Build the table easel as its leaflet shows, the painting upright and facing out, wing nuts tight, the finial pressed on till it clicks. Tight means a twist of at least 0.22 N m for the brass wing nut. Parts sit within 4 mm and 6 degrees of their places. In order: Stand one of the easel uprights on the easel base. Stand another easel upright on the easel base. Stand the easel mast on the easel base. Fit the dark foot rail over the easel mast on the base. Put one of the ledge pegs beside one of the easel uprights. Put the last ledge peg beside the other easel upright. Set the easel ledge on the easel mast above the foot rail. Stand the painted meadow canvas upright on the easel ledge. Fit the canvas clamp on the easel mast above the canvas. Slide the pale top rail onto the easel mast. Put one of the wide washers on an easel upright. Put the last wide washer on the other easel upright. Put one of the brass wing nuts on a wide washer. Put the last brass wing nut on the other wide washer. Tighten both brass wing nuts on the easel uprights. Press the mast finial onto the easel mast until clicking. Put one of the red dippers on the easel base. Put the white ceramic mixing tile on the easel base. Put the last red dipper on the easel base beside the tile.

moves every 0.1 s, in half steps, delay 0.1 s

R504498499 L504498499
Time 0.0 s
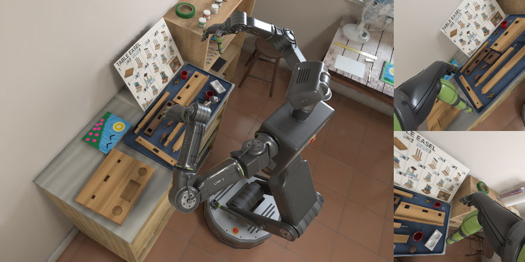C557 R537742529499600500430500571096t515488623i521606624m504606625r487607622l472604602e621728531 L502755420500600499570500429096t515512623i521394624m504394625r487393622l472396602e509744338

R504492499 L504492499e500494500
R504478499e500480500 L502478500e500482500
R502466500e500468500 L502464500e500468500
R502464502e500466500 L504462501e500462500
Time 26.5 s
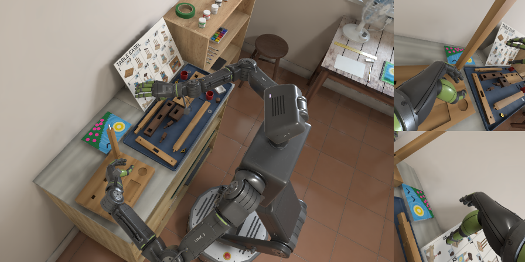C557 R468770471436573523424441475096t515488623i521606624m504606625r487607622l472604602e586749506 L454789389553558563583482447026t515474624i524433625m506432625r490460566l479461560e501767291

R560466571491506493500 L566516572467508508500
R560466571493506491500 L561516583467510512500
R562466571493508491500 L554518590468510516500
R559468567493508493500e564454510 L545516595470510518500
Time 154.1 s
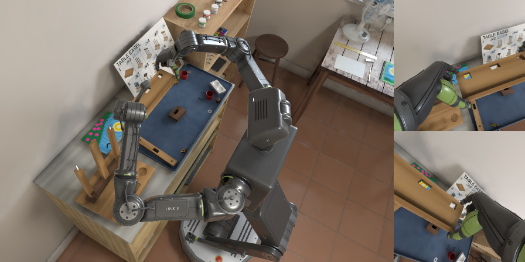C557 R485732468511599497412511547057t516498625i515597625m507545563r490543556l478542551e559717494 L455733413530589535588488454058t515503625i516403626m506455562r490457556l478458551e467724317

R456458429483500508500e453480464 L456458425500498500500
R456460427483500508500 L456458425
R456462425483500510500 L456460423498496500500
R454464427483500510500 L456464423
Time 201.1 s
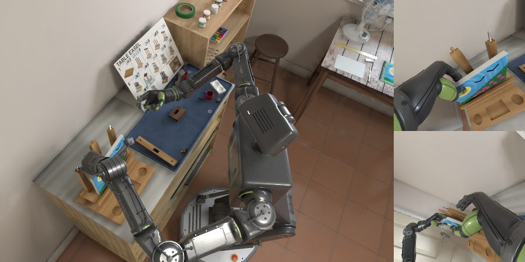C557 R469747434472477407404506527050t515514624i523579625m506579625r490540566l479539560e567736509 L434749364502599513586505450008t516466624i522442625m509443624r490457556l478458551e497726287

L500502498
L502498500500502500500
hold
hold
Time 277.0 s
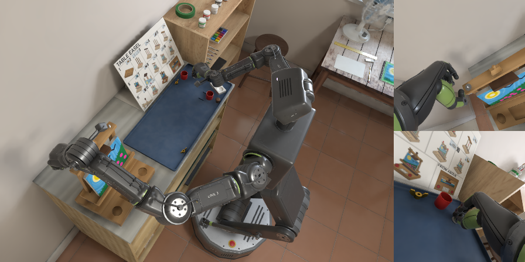C557 R523811546479591537455458578000t515542624i524550625m506550625r490542559l479541553e615750527 L417727356500600500590500457017t517476606i517430608m506457574r490460566l479461559e500711317

R502470500r500500501l500500501
R502478500
R502484500
Rt500503499
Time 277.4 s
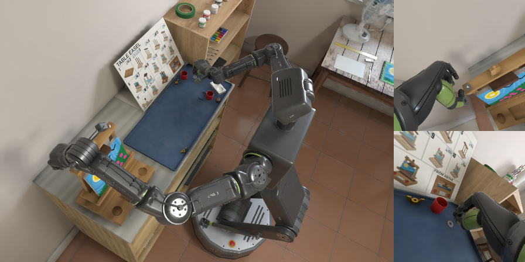C557 R523806546479591537455457578000t515541623i524550625m506550625r490542560l478541554e616749528 L417726355500600500590500457017t517476606i517430608m506457574r490460566l479461559e500711317

Rr500500501
Rt500503500
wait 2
Rt500497501i501506502m500498498
Rt499481503i500524504m499489484r500499501l501499501
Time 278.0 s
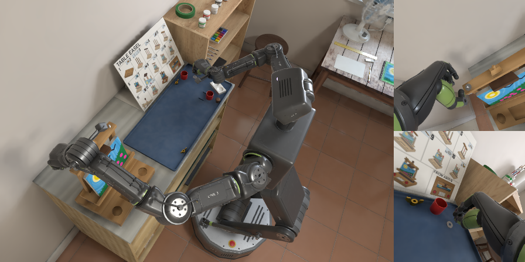C557 R523806546479591537455457578000t515541624i524552626m506550625r490542560l478541554e616749528 L417726356500600500590500457017t517476606i517430608m506457574r490460566l479461559e500711317

Rt498461502i496542501m499488466r500499503l500500501
Rt500460500i492542497m500495460r500498503l500500502
Rt502469497i493531495m501504471r500499503l500500502
Rt501480496i495519495r500500502
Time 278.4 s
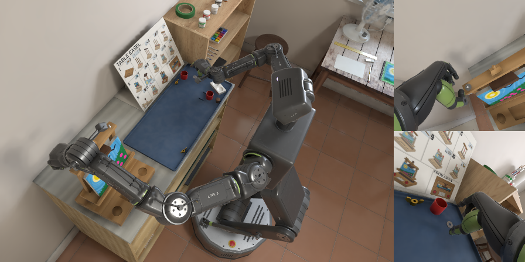C557 R523806546479591537455457578055t515498626i518597627m505540581r490540564l478540557e616749528 L417726356500600500590500457017t517476606i517430608m506457574r490460566l479461559e500711317

Rm501502496r500500502l500500502
Rm500502497
Rr500500501
R502496502500500498500t500505501i500494501m500501498l501499501
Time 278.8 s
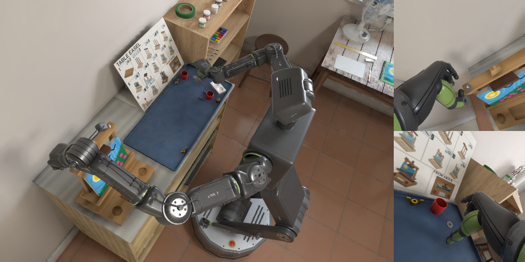C557 R523806546479591537455457578072t515488623i515606624m506543575r490540566l478540558e616749528 L417726356500600500590500457017t517476606i517430608m506457574r490460566l479461559e500711317

R500494502493500495500t500511502i500488502l501499501
R501492504485500492500t500514501i500487501
R503492506478500489500t500512497i500487493
R503490508474500485500t500510493i500488488e499474504
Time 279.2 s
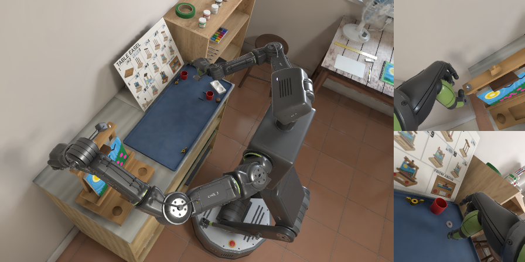C557 R524805546485595527452469582048t515503624i515589624m506544574r490540566l479539559e616746528 L417726355500600500590500457017t517476606i517430608m506457574r490460566l479461559e500711317

R501488508474498483500t500511486i500488484
R501488508474498483500t501510485i501490489
R501490506476500487500t501511489i501490494
R501490504481500490500t500504497i500500499
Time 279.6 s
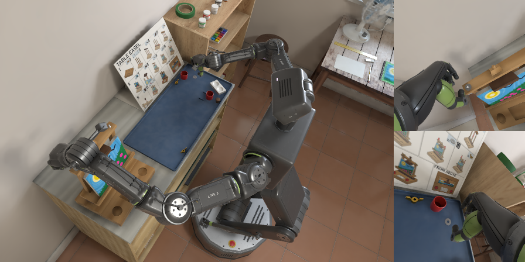C557 R524804547496600508449491586027t516517608i516574608m506544574r490540566l479539559e614742529 L417726356500600500590500457017t517476606i517430608m506457574r490460566l479461559e500711317

R503492504485500492500t500511497i501492497m500500498r500500498l500500499
R502494502491500495500t500504499i500498500m500500499r500501500l500500501
Rm500500501r500500501l500500501
R502498500i500497500m500500501r500500501l500500501
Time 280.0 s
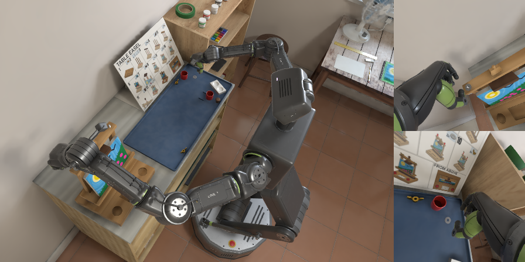C557 R524803547500600500449500586018t516524606i517570607m506544574r490540566l479539560e613741529 L417726356500600500590500457017t517476606i517430608m506457574r490460566l479461559e500711317

Rt501509497i502488496m500500498r500500497l500500498
Rt500502499i500498499m500500499r500500499l500500499
Rt500498501i499505502m500500501r500500501
Rl500500501
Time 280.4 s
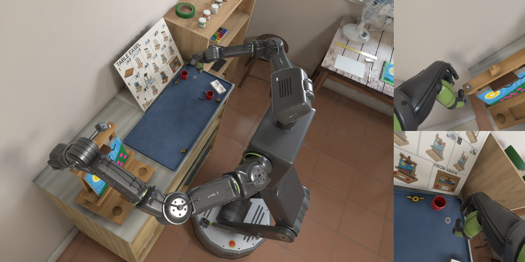C557 R524803547500600500449500586014t516526605i517567607m506543573r490540565l479539559e613741529 L417726356500600500590500457017t517476606i517430608m506457574r490460566l479461559e500711317

hold
Ri500501500
R502500500
R504512499
R504524499
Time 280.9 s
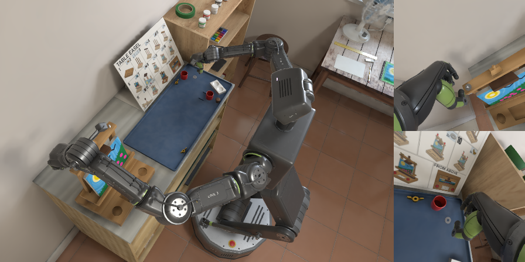C557 R524804547500600501449500586018t516523607i517570608m506544574r490540566l478539559e613742529 L417726355500600500590500457017t517476606i517430608m506457574r490460566l479461559e500711317

R504538497498498500500
R504548497
R504548497
R502540500
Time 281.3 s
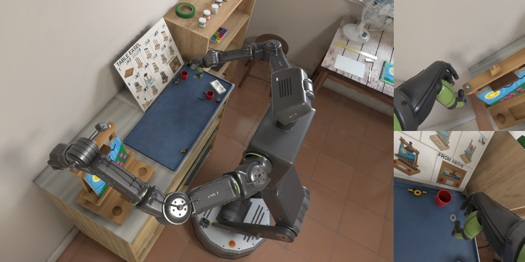C557 R524814547500600500448501586018t516523607i517570608m506544574r490540566l478539559e612745528 L417726356500600500590500457017t517476606i517430608m506457574r490460566l479461559e500711317

R502530500e490508497
R504520499e492502499
R502512500
R502508498
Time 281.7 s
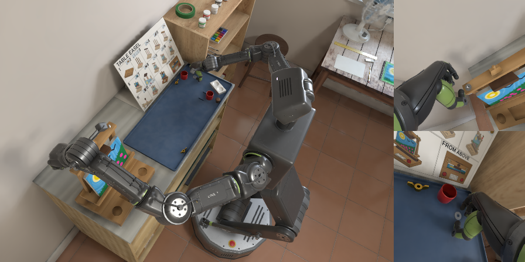C557 R524819547500600500448500586018t516523607i517570607m506544574r490540566l478539559e611747528 L417727355500600500590500457017t517476606i517430608m506457574r490460566l479461559e500712317

R502506498
hold
Rt501500500i500501501
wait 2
R502504498
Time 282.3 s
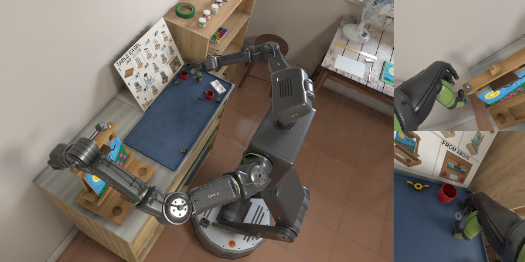C557 R524819547500600500448500586018t517523606i517570607m506544574r490540566l478539559e611747528 L417726356500600500590500457017t517476606i517430608m506457574r490460566l479461559e500711317

R502502498
Ri500502502
Ri499502502
hold
R504502497
Rt500505500i500496501
hold
Ri500495500
Rt500502500i500495500
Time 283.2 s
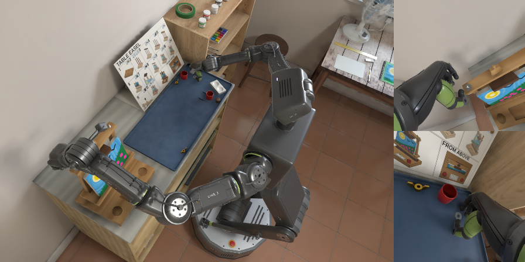C557 R524819547500600500448500586012t517528606i517566607m506544574r490540566l478539559e611747528 L417727355500600500590500457017t517476606i517430608m506457574r490460566l479461559e500711317

hold
Rt500502500i500496501
Rt500502500i500496501
Rt500503500i500496501
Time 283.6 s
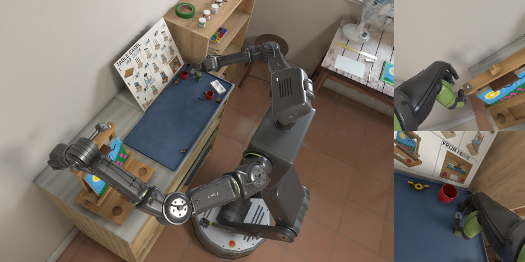C557 R524819547500600500448500586007t517530606i518562608m506544574r490540566l478539559e611747528 L417726355500600501590500457017t517476606i517430608m506457574r490460566l479461559e500711317

Rt500501500i500500501
Rt500501499i500498499m500500499r500500499l501500499
Rt501503498i501497498m500500497r500500497l501500497
R504498497
R504494497t501504499i501495499m500500497r500500497l500500497
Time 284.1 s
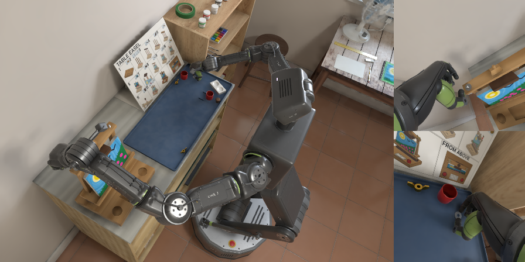C557 R524819547500600500448500586007t518531606i518562607m506544572r490540564l479539558e611747528 L417726355500600501590500457017t517476606i517430608m506457574r490460566l479461559e500711317

R502486500m500500497r500500497
R502480500t500503498m500500497r500500497l500500498
R502478500m500500497r500500497l500501498
R502476500
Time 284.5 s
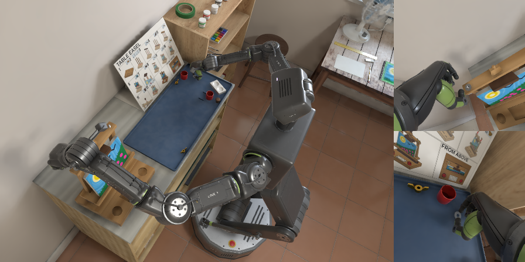C557 R524816547500600500448500586006t518531607i518561608m506544569r490540561l479540555e612746528 L417726356500600500590500457017t517476606i517430608m506457574r490460566l479461559e500711317

R502472500m500500497r500501498l500501498
R502472500
R502478502
R502484502i501495497m500501499r499501499
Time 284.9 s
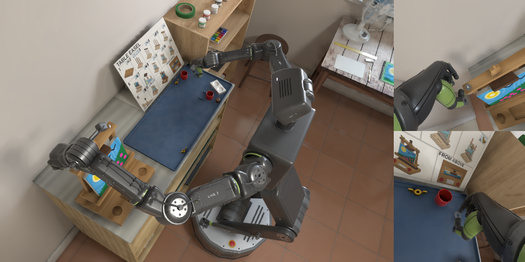C557 R524811547500600500448500586006t518531607i518561609m506544565r490541558l478541553e613744528 L417726356500600500590500457017t517476606i517430608m506457574r490460566l479461559e500711317

R502490500
hold
hold
R491484481500494500500
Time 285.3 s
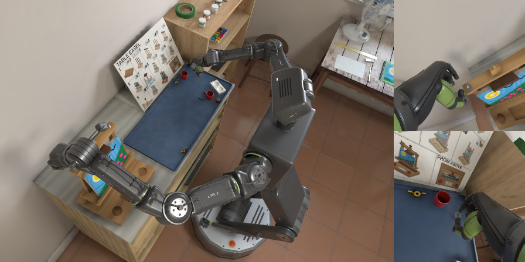C557 R524809547500600500448500586007t518531607i518561608m506545565r490542558l478541552e613743528 L417726356500600500590500457017t517476606i517430608m506457574r490460566l479461559e500711317

R481468462500488500500
R473458447500486500500
R470452437500484500500e476480499
R465448434500480500500
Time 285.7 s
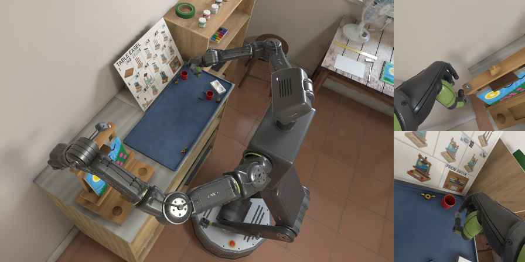C557 R520803538500600500441500581007t518531607i518561608m506545565r490542558l478541552e609741528 L417726356500600500590500457017t517476606i517430608m506457574r490460566l479461559e500711317

R463448432500480500500
R465448430500480500500
R465446432498482500500
R465446432498482500500
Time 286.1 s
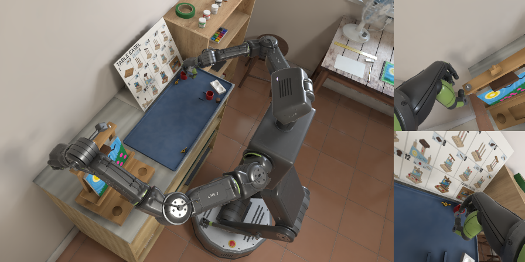C557 R511791522500600500429500571007t518531607i518561608m506545565r490542558l478541552e602737527 L417727355500600500590500457017t517476606i517430608m506457574r490460566l479461559e500711317

R465446430500480500500e454476490
R465446430500480500500e450472484
R465446432500480500500e452476484
R465450436500480500500e455480484
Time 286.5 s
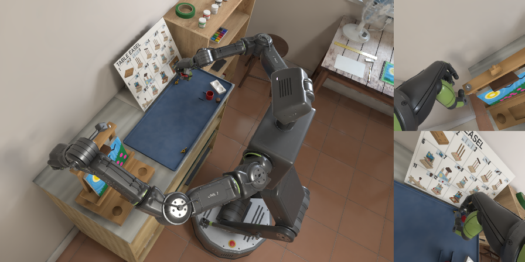C557 R503780507501600500420501560007t518531607i518561608m506545565r490542558l478541552e592732524 L417727355500600500590500457017t517476606i517430608m506457574r490460566l479461559e500711317

R465448436498482500500e453474480
R473458445498486500500e459482481
R478464456500488502500e465486482
R486474470500490502500
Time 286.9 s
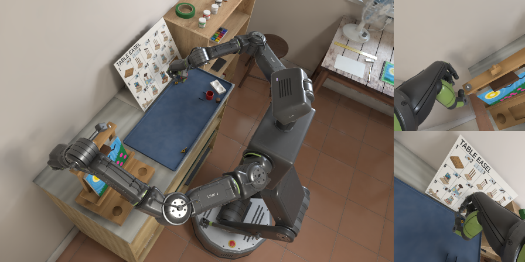C557 R496770493501600499413501549007t518531607i518561608m506545565r490542558l478541552e583727520 L417727355500600501590500457017t517476606i517430608m506457574r490460566l479461559e500711317

R493482481500494500500
R499490492
hold
hold
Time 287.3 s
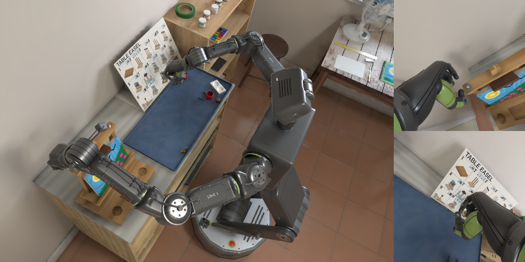C557 R494767490501600500411501546007t518531607i518561608m506545565r490542558l478541552e581726519 L417726355500600501590500457017t517476606i517430608m506457574r490460566l479461559e500711317

hold
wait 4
B501503500
B502512500
B505524500
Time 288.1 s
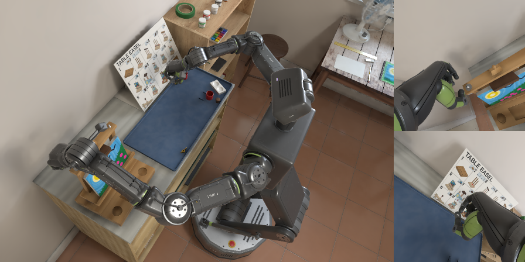C557 R493767489500600499411501546007t518531607i518561608m506545565r490542558l478541552e580726517 L416726355500600500590500457017t517476606i517430608m506457574r490460566l479461559e498711315

L497502492500500500500 B507535499
B509544499
R495498493 B509549499
B509550500
